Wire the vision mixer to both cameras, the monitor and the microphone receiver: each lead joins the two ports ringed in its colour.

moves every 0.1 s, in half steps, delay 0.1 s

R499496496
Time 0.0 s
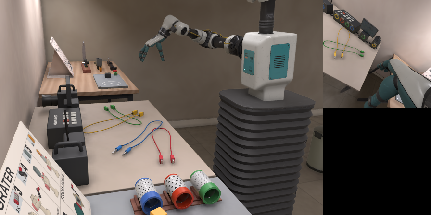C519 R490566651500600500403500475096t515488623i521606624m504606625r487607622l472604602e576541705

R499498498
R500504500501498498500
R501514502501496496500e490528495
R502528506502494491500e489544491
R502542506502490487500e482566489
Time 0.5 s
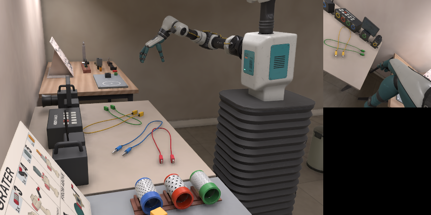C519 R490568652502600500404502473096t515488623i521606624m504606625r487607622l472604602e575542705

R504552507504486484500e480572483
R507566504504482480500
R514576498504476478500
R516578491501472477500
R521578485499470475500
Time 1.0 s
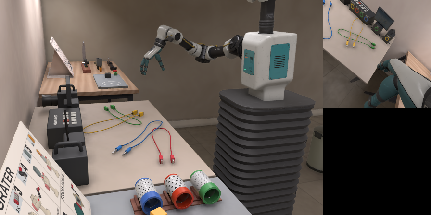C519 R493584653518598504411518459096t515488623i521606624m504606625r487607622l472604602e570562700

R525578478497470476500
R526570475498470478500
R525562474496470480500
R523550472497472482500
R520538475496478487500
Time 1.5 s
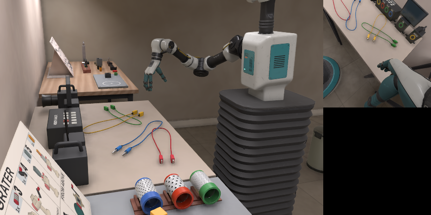C519 R499602648535593508429532437096t515488623i521606624m504606625r487607622l472604602e566581689

R515524481497484490500
R510510491
hold
R502496499500500500500
hold
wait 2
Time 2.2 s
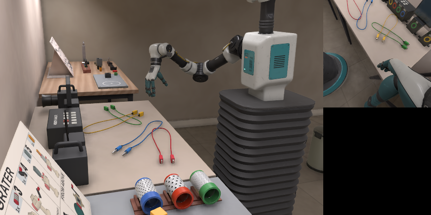C519 R501607646540591510437535430096t515488623i521606624m504606625r487607622l472604602e564588683

hold
R503494497
hold
R503494497
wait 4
Ri501500500r500487501l500497502
Ri502500500m501500500r500460494l502476507
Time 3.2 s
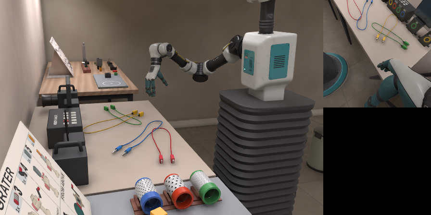C519 R502607645540591510437535430096t515488623i521606624m504606625r487607622l472604602e564588683

Ri502500500m502500500r502439468l506444494
Rm502500500r503450451l507440465
Rr502476457l504463454
Rl501492468
Rr500500494l500501486
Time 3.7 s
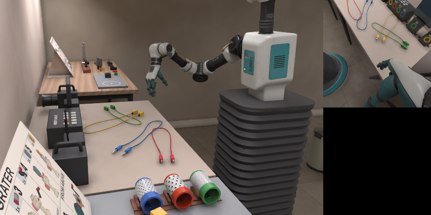C519 R502607645540591510437535430096t515488623i523606624m506606625r490540576l479538574e564588683

Rr501500498
R502490499r501500498l500501497
R502478499r500501496l500500498e502484499
R501464498501500502500e503472495
R503450497e502460491
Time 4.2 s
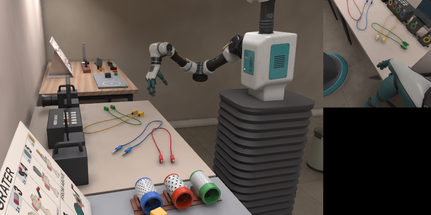C519 R502605645540591510437535430096t515488623i523606624m506606625r490539568l478539560e564587683

R503442497e499456490
R501438498e497454490
R501446498e499456490
R502454499e502458491
R502454499e504458493
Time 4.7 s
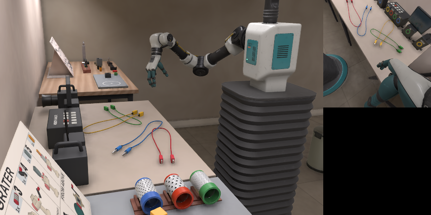C519 R502592645539592510437534430096t515488623i523606624m506606625r490540566l478539559e563577680

R502454499e502458493
R503454497e502458493
R501454498e502458493
R501454498e503456495
R501454498e503456495
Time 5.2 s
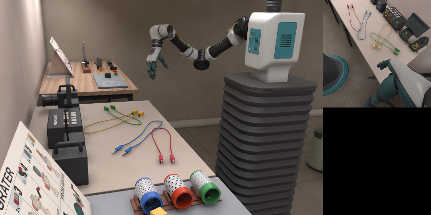C519 R502581645539592510437535430096t515488623i523606624m506606625r490540566l478539559e563567678

R503454497e503456495
R501460498e503456497
R502472499e507464496
hold
hold
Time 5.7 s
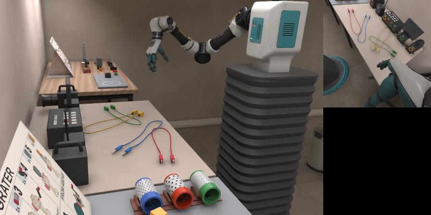C519 R501571645539592510437535430096t515488623i523606624m506606625r490540566l478539559e564557676

R501498498
R501494498500500500500
R501492498
hold
B501501503
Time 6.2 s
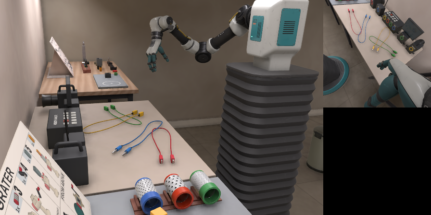C519 R502572645539591510437535430096t515488623i523606624m506606625r490540566l478539559e564556676

B505504511
B511509523
B517514535
B522519546
B527524557
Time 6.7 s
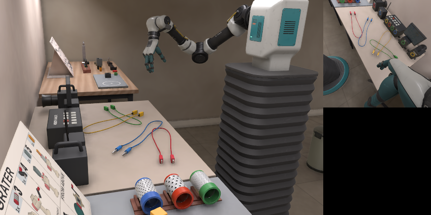C519 R496571634538592512441534427096t515488623i523606624m506606625r490540566l478539559e556556667

B530527564
B533530571
B534532575
B535533578
B536533580
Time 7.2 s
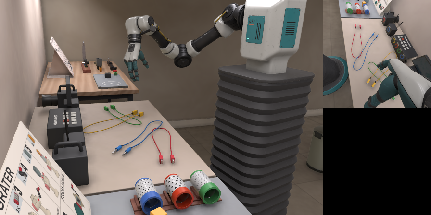C519 R477571583535591521461535415096t515488623i523606624m506606625r490540566l478539559e527556630

B536532578
B534531574
B531529569
B527525560
B524521552
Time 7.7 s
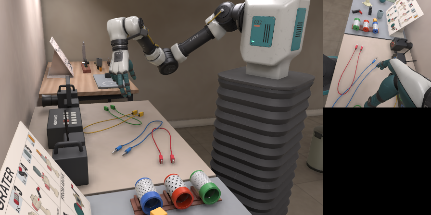C519 R471572519527591530486535407096t515488623i523606624m506606625r490540566l478539559e507556580

B520517541
B515512531
B508507518
hold
hold
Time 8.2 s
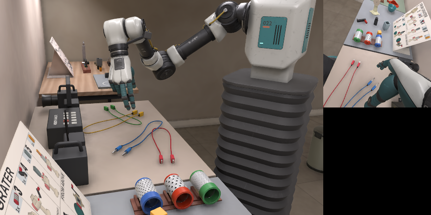C519 R475571488523591534499535406096t515488623i523606624m506606625r490540566l478539559e502556554

hold
hold
hold
hold
hold
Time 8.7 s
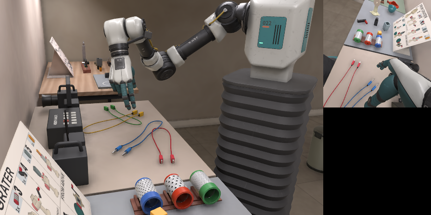C519 R475571489523591534499535406096t515488623i523606624m506606625r490540566l478539559e502556553

hold
hold
R503502516499494498500t500508501i500489501m500492500
R504510534500488494500t500512501i500485501m500488500
R502522564501478489500t500513501i501487500m500488500
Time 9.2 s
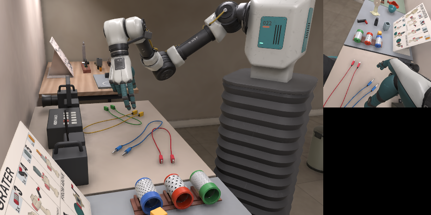C519 R475572490523591534500535406096t515490624i523602625m506604625r490540566l478539559e502556554

R503532587502470485500t500512500i501489500m500488500
R501538602501464483500t500513500i500488500m500488500
R502538606499464482500t500512500i500488500m500488500
R504538603497466482500t500512500i500488500m500488500
R503536601494468481500t500510500i500495500m500489500
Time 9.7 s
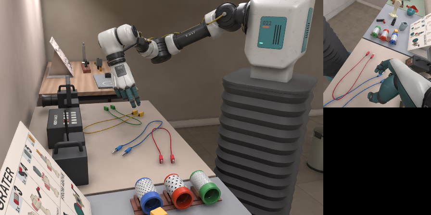C519 R475580511524588540528534410056t515511624i524580625m506584625r490540566l478539559e498541577

R501538602494468481500t500502500i500496500m500495500
R499538602492470481500t500502500m500496500
R502538604492470481500i500498500
R502536604490472482500t501511498i499494499m500494498r500500498l501501499
R504536603489472483500t500504499i500498499m500498499r500500499l501500500
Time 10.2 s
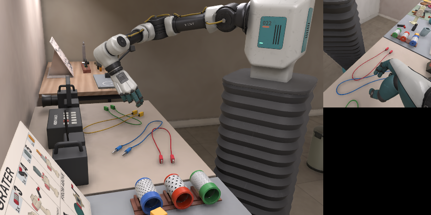C519 R475590536527586542555522420039t515519624i524573625m506573625r490540566l478539559e496518589

R502536604489474484500t499500500i500501500m500501500r500500501
R504536605489474484500t499496501r500500501
R504536605487476485500i500502501
R504538603486476488500
R505538599486478489500
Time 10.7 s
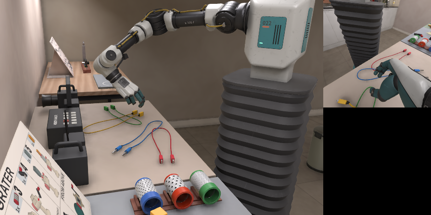C519 R475600562530587540573506432036t515521624i524572625m506572625r490540566l479539559e497514590

R504540591489480491500
R504540576491482492500
R505534553494486493500
R507524531497492497500
R503510511
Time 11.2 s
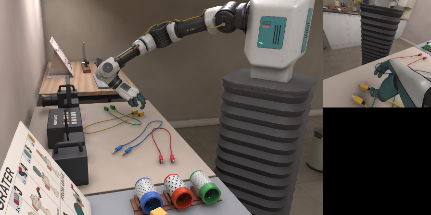C519 R475611583531588536583493444037t515521624i524572626m506572625r490540566l479539559e502529594

R503500503
hold
hold
R503496497
R504502501t500505500i500494500m500496500
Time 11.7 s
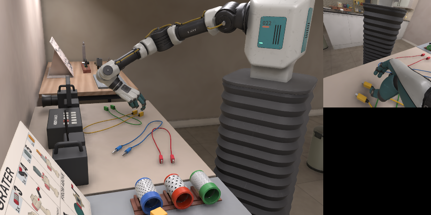C519 R475613585531588536584493446037t515521624i524572626m506572625r490540566l479539559e503532593

R507514504
R509526510t500505500i500494500m500496500
R513538515t500504500i500494500m500496500
R513538515t500504500i500494500m500496500
R512528511t500504500i500494499m500496500
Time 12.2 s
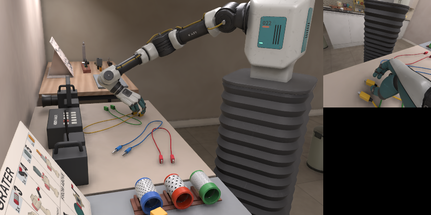C519 R476619587531588536583493445023t515527624i524564626m506567625r490540566l479539559e505537592

R507512504t500504500i500494499m500496500
Rt500504500i500495500m500496500
R504496499t500504500i500496500m500496500
Rt500505500i500496500m500496500
Rt500500499i500500499m500496500
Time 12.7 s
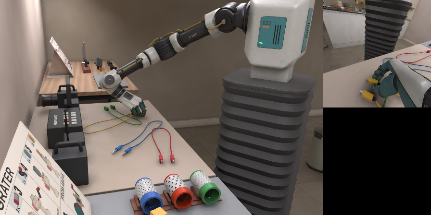C519 R477623588531588536584493446011t515532625i524557626m506560625r490540566l479539559e507542591

Rt500499500m500496501
Rm500496500
Ri500501500m500495500
Rt501507498i499499500m500498498r500500499
Rt501514496i499495499m500496498r500500497l500501498
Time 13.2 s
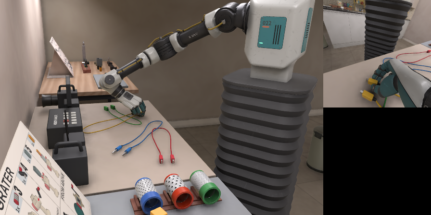C519 R477623588531588536584493446010t515531625i524557625m506555626r490540566l479539559e507542591

Rt501519493i498493497m500494496l500500497
Rt501516494r500500497l501500497
Rt501516495i499492497m499492496r500500497l501500498
Rr500500497l501501498
Rr500500497l500500498
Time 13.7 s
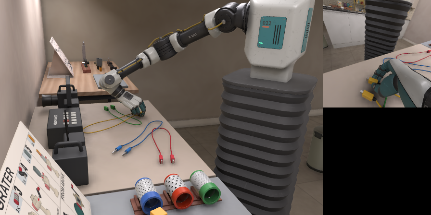C519 R477623589531588536584493446007t515535624i524557625m506556625r490540562l479539556e507542591

hold
R503494497r500501497l500500498
hold
hold
Rr499501498l500501499
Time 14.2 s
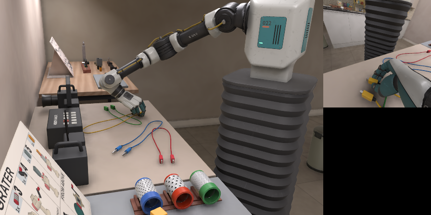C519 R477623588531588536584493446007t515534624i524556625m506556625r490541557l479540552e507542591

hold
R503494497500502500500
R503486497r500502499l500501499
R501476496502504501500
R497462490507510502500
R495452483511518503500
R489452472518530505500
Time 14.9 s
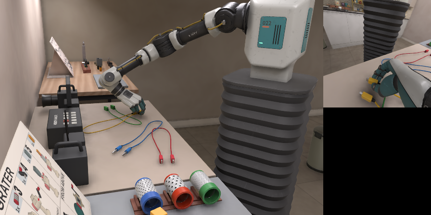C519 R477619588532588537582495443007t515534624i524556625m506556625r490543556l478542551e505537593

R485458465523540506500
R482464460527548507500
R481470458529552506500
R479474456530556503500
R479478456528558502500
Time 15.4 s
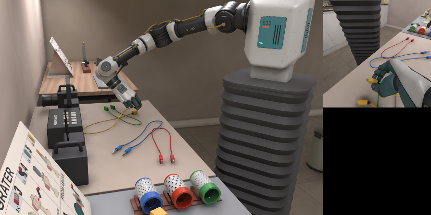C519 R473610580541581541558512419007t515534624i524556625m506556625r490543556l478542551e501526593

R477480459527558500500
R477482459527558498500
R477484459524560497500
R480486460524560495500
R478486463521560494500
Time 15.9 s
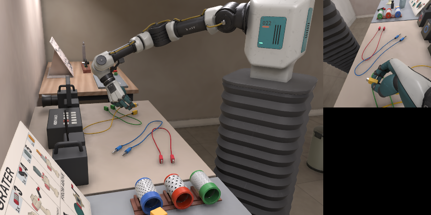C519 R467606569561572533513532406007t515534624i524556625m506556625r490543556l478542551e500526592

R478488463520560492500
R480490462518560490500
R480490462517560489500
R481492464515560487500
R481492466514560485500
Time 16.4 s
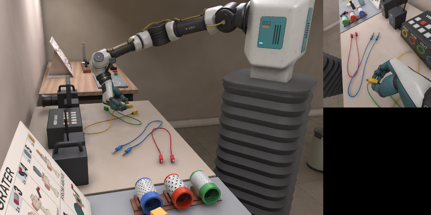C519 R462604559577563509471548418007t515534624i524556625m506556625r490543556l478542551e500526591

R481496466512560484500
R481496466511560482500
R483498465509560481500
R486498467506560479500
R486500467506560477500
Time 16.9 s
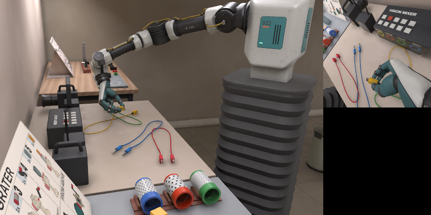C519 R456603549582551473443562446007t515534624i524556625m506556625r490543556l478542551e499524592

R488500466505560475500
R488502466503558476500
R488502466501558475500
R488504466498558473500
R488504466498556473500
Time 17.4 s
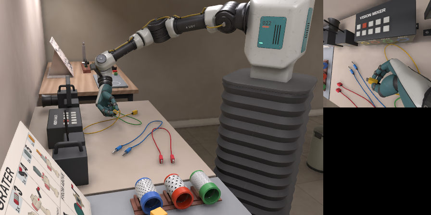C519 R452604540568537436439576479007t515534624i524556625m506556625r490543556l478542551e500522593

R490506466498556471500
R490508466495554470500
R490510466495554468500t500516494i498492497m500493497
R490510466493554469500
R491512463491554469500
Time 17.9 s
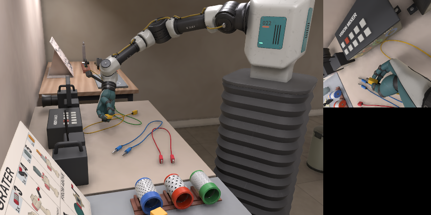C519 R447606530538521410456590502007t515534624i524556625m506556625r490543556l478542551e501522594

R491514463490554467500
R491516463488552468500
R489516464488548468500
R488518466489544472500
R484516469491536476500
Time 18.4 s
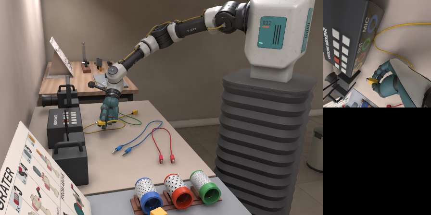C519 R442610521498507400485599507007t514535624i524556625m506556625r490543556l478542551e504529595

R480516475493528483500
R477514480495518489500
R480512487498510494500
R485508492
hold
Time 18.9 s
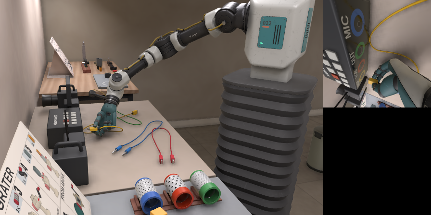C519 R436615516478503402499600503007t514535624i524556625m506556625r490543556l478542551e508541593

hold
hold
R498496499503498497500
R493496498505496494500
R489496497507494494500
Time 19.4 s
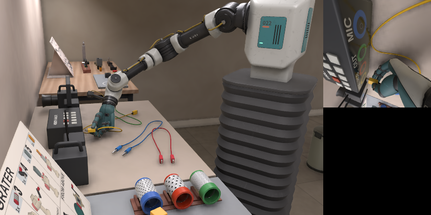C519 R435615515479504402501600504007t514535624i524556625m506556625r490543556l478542551e508543592

R489498497507494494500t502515495
R488496495505496496500
R490496495
R493496496
R493494496
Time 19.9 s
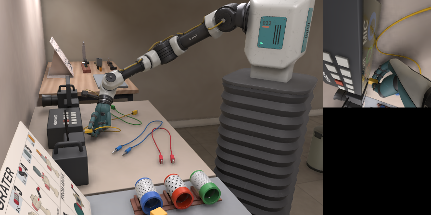C519 R432616515482509402504600508007t514535624i523556625m506556625r490543556l478542551e507546588

hold
hold
hold
R494496495491502498500t504523491i498488495m499488494
R492498494482502495500t505528488i497486494m499486493
